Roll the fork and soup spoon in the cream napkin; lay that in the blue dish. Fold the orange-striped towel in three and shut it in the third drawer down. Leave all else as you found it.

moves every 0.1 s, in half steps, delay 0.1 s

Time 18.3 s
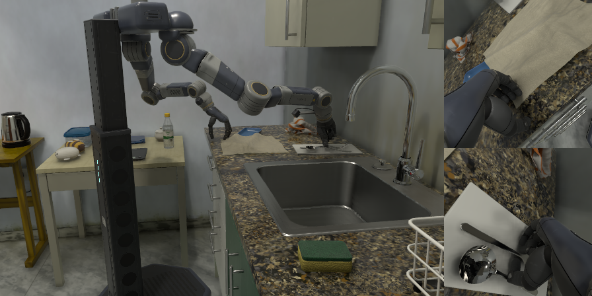C516 R607604610522596481521514597014t517526606i517568607m506544574r490540566l478539560e527544554 L496603657492600501401492508042t515481625i521425625m504425625r488424622l473422609e413559708

hold
Rt501504500i500496500 L498502499499498502500
Rt501505500 L496504503
Ri501495500 L489504512500502500500
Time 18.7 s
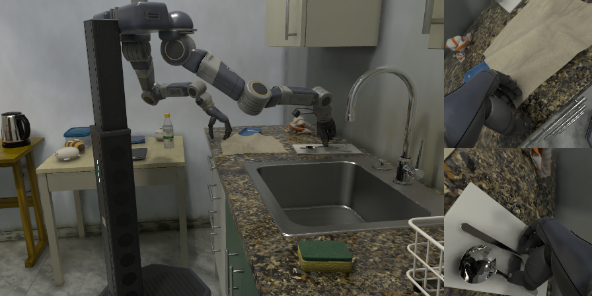C516 R607604610522596481521514597010t517529606i517565607m506544574r490540566l478539560e527544554 L496603657491600500401491508042t515481625i521425625m504425625r488424622l473422609e413559708

Ri500495500 L480504525500506500500
Ri500495500 L474504532501508503500
Rt500502500i500495500 L473504533501506503500
Rt500503500i500495500 L475504534500506500500
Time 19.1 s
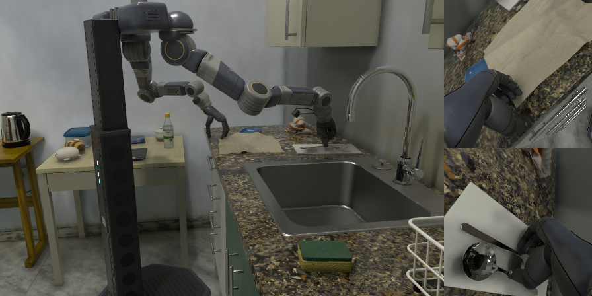C516 R607604610522596481521514597004t517532606i518559608m506543574r490540566l478539560e527544554 L492603662491600501401491512042t515481625i521424625m504425625r488424622l473422609e407555712

Rt500503500i500495500 L475504534500508500500
Rt500504500i500495500 L476504533501508503500
Ri501495500 L478504533501508503500e479466523
Rt501503500 L479504536501508503500
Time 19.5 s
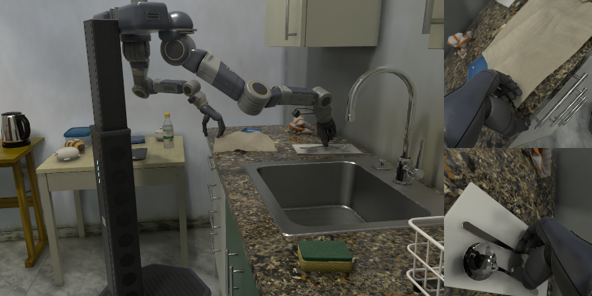C516 R607604610522596481521514597000t517535606i519554608m506543574r490540566l478539560e527544554 L488603669492600501402492518042t515481625i521424625m504425625r488424622l473422609e400549716

Rt500500499i500499499 L482504538501508503500
Rt501502498i501497497m500500497r500500497l501501498 L487504538500510500500
L488504539500510500500
Rt501504498i501496498m500500497r500500497l501500497 L495504540501510503500
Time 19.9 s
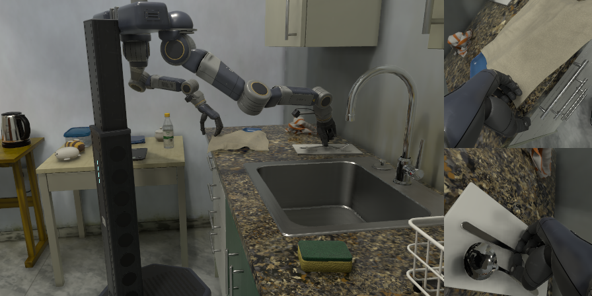C516 R607604610522596481521514597000t518536606i520553607m506544572r490540564l479540558e527544554 L485603677492600502404492525042t515481625i521424625m504425625r488424622l473422609e395542720

Rm500500497r500500497l500500498 L502504539501512503500i500501501m499500501
Rm500500497r500500497l500500498 L506504540502512501500
R497496501t500503499i500497499m500500497r500500497l500500498 L507504538502512501500
R497490501m500500497r500500497l500501498 L505504532501510503500i500499500
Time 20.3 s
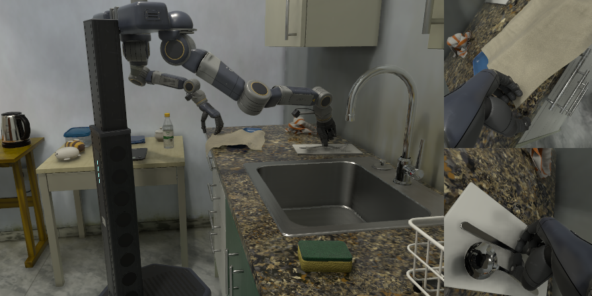C516 R607604610522596481521514597000t518536605i520552608m506544568r490540561l479540555e527544554 L487603685492600503406492534041t515481625i521426626m504425626r488424622l473422609e396535723

R498482499 L506504528499510502500i500498500
R500468500t500504499i500497499m500501498r500501498l500501498 L504504527500508500500m500499500
R498458499 L504504527502508501500i500498500
R498450499 L504504527502508501500i500498500
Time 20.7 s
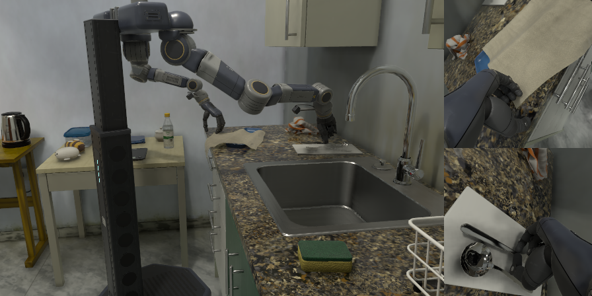C516 R607598610522596481521514597000t517536606i519552608m506544565r490541558l478541553e528542553 L488603691492600503409491540041t515481625i521426626m504425625r488424622l473422609e397532725

R498452499t501504498i501496498m500500499r499502499e510480490 L503504524502508501500i500498500m500499500e512488507
R497468501e508484493 L501504514e511490506
hold
hold
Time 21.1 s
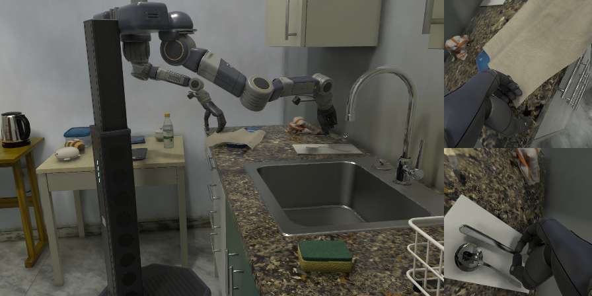C516 R607591610522596481521514597000t517536607i520552608m506544564r490542557l478541552e529540551 L489603694492600504410491543042t515481625i521425625m504425625r488424622l473422609e398530726

hold
R460492520500486500500 L501504516500502500500i500498500
R421486542500474500500 L503506529500504500500
R406484550500470500500 L503504533502504501500
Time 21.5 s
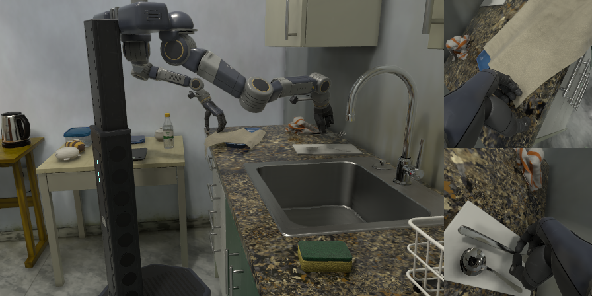C516 R599590614524596484511514598000t517536607i520551608m506544564r490543557l478541552e527542549 L490603697493600503411492544042t515481625i521424625m504425625r488424622l473422609e398530726

R406486550500470500500e484516487 L501500528502504501500m500499501
R408488551500468500500e489512492 L500490518
R408488549500468500500e490512497 L499478506499498502500
R407492548500470500500e492514502 L496472503500496500500i500501500m500501500
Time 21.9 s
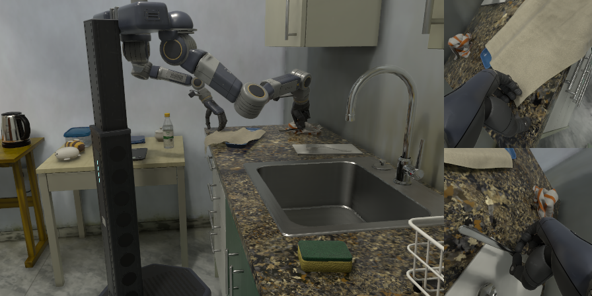C516 R579587626528595489488514598000t517536607i520551608m506544564r490543557l478541552e524546546 L490601701492600504411491545043t515481625i521423625m504424626r488424622l473422609e398529726

R407496548502472501500e494514508 L494474506502492501500t500499500i500500501r500502500l500502500
R407504548501470503500 L489478517500482500500i500502500m500502499r500501500l500501500
R409508547499468502500 L485482528500474500500i500502500
R408512549500468500500 L482486534501470498500
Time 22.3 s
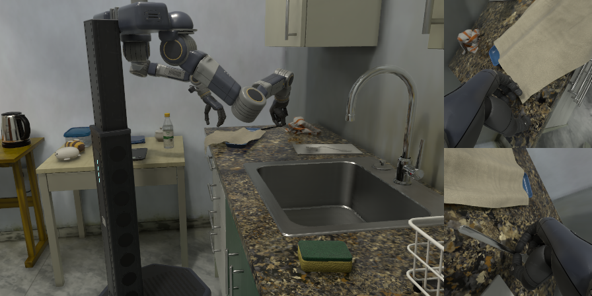C516 R559588636529596496466514593000t517536607i520551608m506544564r490543557l478541552e522549548 L488596705491600503406491534041t515481625i521425626m504425625r488425622l473424609e394526727

R409514547500470500500 L483486532501470498500e472488497
R409516547502470501500 L481486531500470500500e477488497
R412516546502470501500 L481486531500470500500e475490496
R410516545500470500500 L482488534501470498500
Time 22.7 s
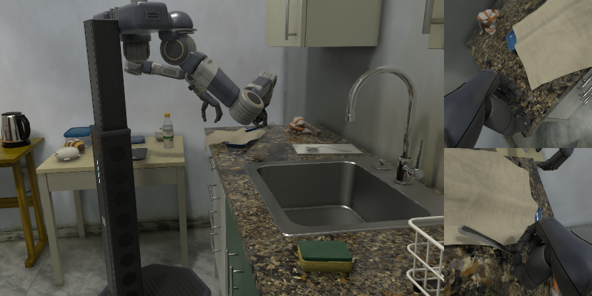C516 R540592648529596503446514583000t517536607i520551608m506544564r490543557l478541552e521552554 L484593712492600501401491511040t515481625i521425626m504426625r488425622l473424609e387524726

R410514545500468500500e505502537 L483488532501470498500
R409516547500468500500e505502541 L483486532500470500500
R411516548502470501500i500498499e502502547 L483486532500470500500
R412516546502470501500 L481488531500470500500
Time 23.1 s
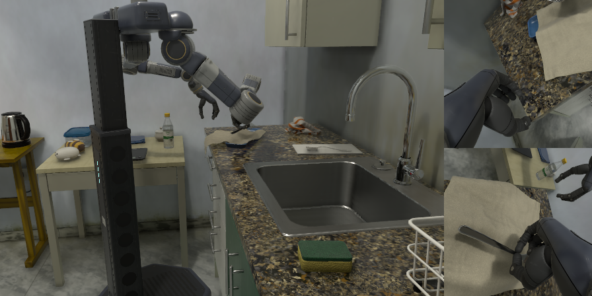C516 R520595659528596510428514568000t517536607i519551608m506544564r490543557l478541552e522553563 L481590720492600499401492488040t515481625i521425626m504426625r488425622l473424609e382523724

R414516543500472500500 L482488529500472500500
R427522536500476500500 L485488524501476498500
R447528526502482501500 L489490517501482498500
R473530513502490501500 L494494508
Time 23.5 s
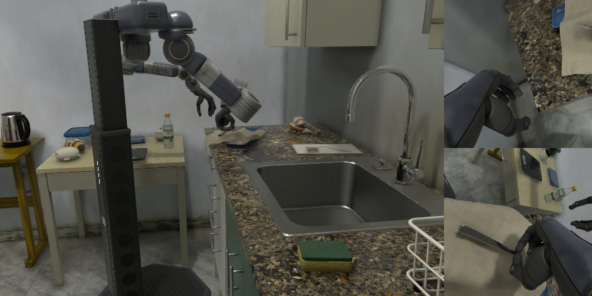C516 R504601667526596515416514553000t517536607i519551608m506544564r490543557l478541552e520554573 L478588726493600498405493470040t515481625i521425626m504426625r488425622l473424609e378524722

R490530502
R500518496t500501500i500499500
Rt500499500i500501500
Rt500498500i500502500
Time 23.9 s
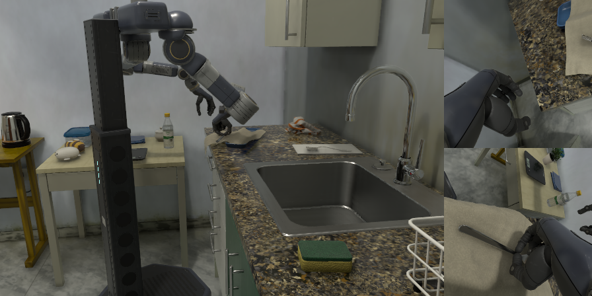C516 R503605668525596515416514552000t517536607i519552608m506544564r490543557l478541552e519556573 L478588726493600498405493470040t515481625i521425626m504426625r488425622l473424609e378524722

Rt500496500i499504500
Rt500495500i499505500
Rt500493500i499511500m500499504r500500503l501498502
R499500497t500497500m500500504r500500504l501498503
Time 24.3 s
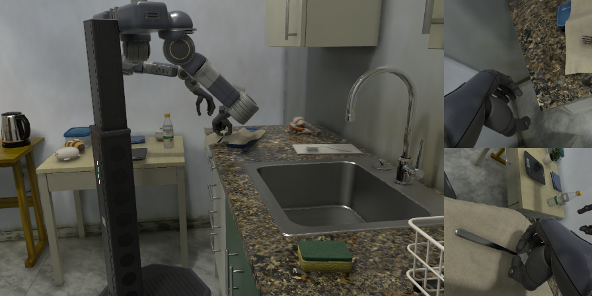C516 R503605668525596515416514552006t517530607i518559608m506544565r490542558l478540553e519556573 L478588726493600498405493470040t515481625i521425626m504426625r488425622l473424609e378524722

Ri499506500m500500506r500498506l501498503
Rm500500506l500500504
R499494497r500498503
R499476497r500500502l500500503
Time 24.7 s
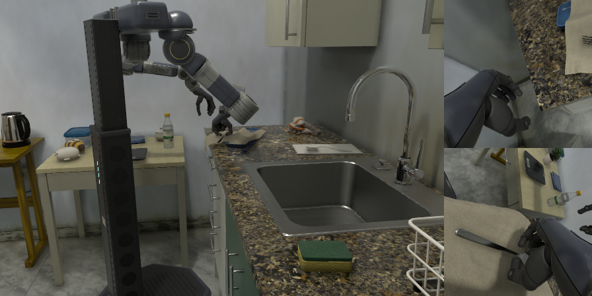C516 R503604668525596515416514552010t517529607i517565608m506544573r490540564l478539558e519556573 L478588726493600498405493470040t515481625i521425626m504426625r488425622l473424609e378524722

R499458497m500500501r500500502e518482505
R499448497m500500501
R499450497
R499470497
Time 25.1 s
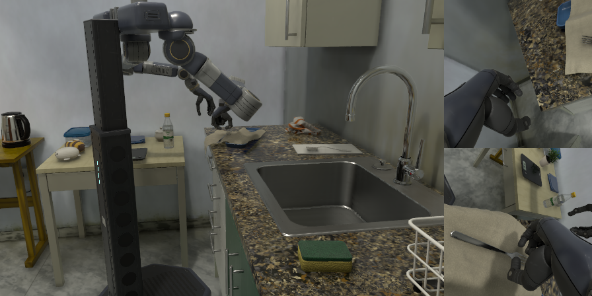C516 R503595668525596515416514552010t517529607i517565608m507544574r490540566l478539559e522552574 L478588726493600498405493470040t515481625i521425626m504426625r488425622l473424609e378524722

R499490497
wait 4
L500498496
R500500496
hold
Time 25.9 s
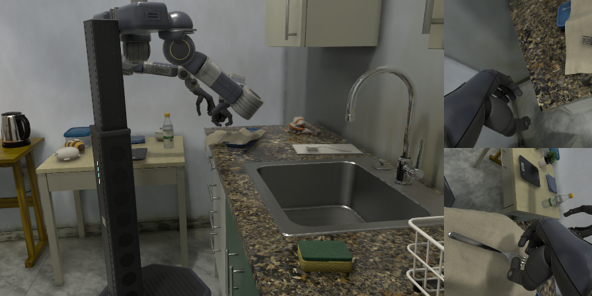C516 R503594668525596515416514552010t517529607i517565608m507544574r490540566l478539559e523552574 L478588726493600498405493470040t515481625i521425626m504426625r488425622l473424609e378524722

hold
hold
R537498472502516501500t500497500i500503500
R575496445502530501500
R588496433502536501500e490510425
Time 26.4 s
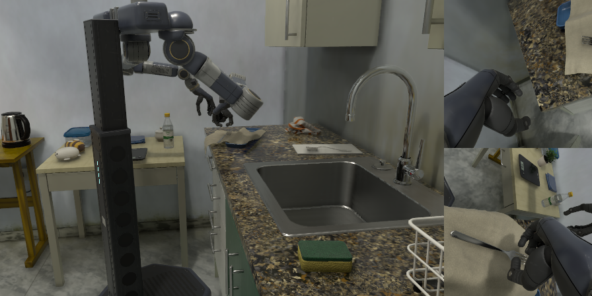C516 R509593664526596514420513559012t517528607i517566608m506544574r490540566l478539559e522553566 L478588726493600498405493470040t515481625i521425626m504426625r488425622l473424609e378524722

R587496435502536501500e487506430 L501498494
R587496438502536501500e484506437
R587496438503536499500e482506445
R587496438502538501500e482504449
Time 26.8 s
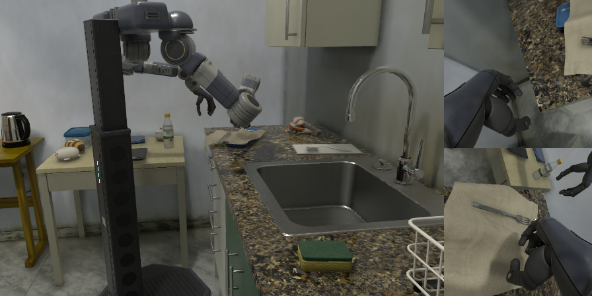C516 R529593650528596508439511578014t517526607i517568608m506544574r490540566l478539559e518555552 L478588725493600498405493470040t515481625i521425626m504426625r488425622l473424609e378524722

R587496438502538501500e484502458
R587496438502536501500
R586496437502536501500
R588496436503536499500
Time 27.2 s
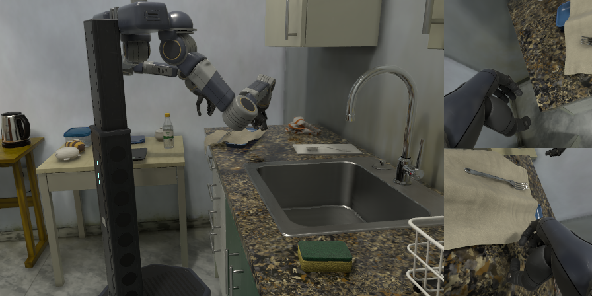C516 R548592636528596502463509593014t517526607i517568608m506544574r490540566l478539559e514556543 L478588726493600498405493470040t515481625i521425626m504426625r488425622l473424609e378524722

R587496438501536498500
R587494438502536501500e503488481
R587494438502536501500e507484483
R587496438502536501500e506486489
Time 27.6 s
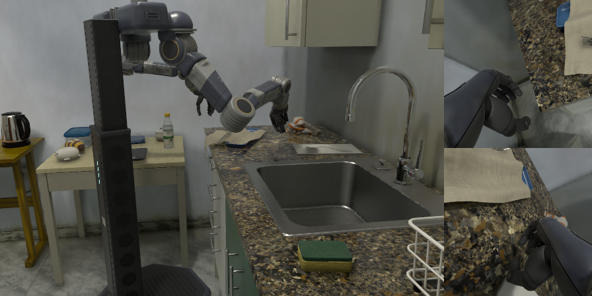C516 R568591622527596495490508599014t517526607i517568608m506544574r490540566l478539559e514554539 L478588726493600498405493470040t515481625i521425626m504426625r488425622l473424609e378524722

R587496438503536499500e508488493
R586496437503536499500e512486495
R585498439502536501500e516482499
R582506448500530500500
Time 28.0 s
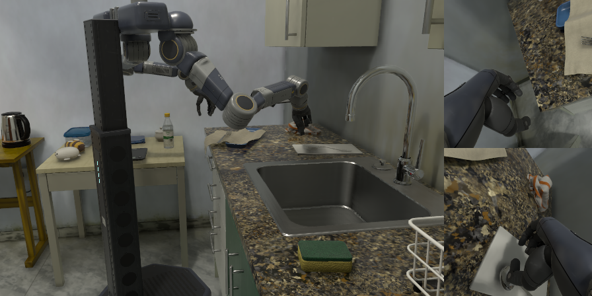C516 R587591608525596490518506598014t517526607i517568608m506544574r490540566l478539559e516551538 L478588725493600498405493470040t515481625i521425626m504426625r488425622l473424609e378524722

R574516458501522498500
R561534471501512498500
R545546483
R524544493
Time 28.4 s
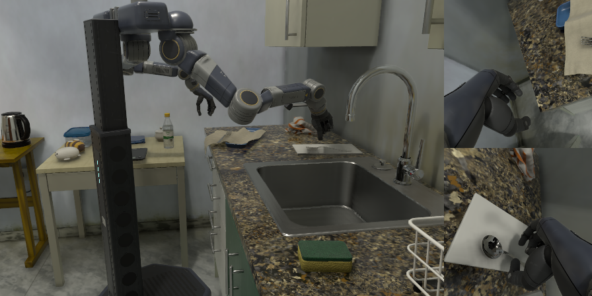C516 R602596600522597487531505595014t517526607i517568608m506544574r490540566l478539559e520548542 L478588725493600498405493470040t515481625i521425626m504426625r488425622l473424609e378524722

R508534498
R500520500
hold
hold
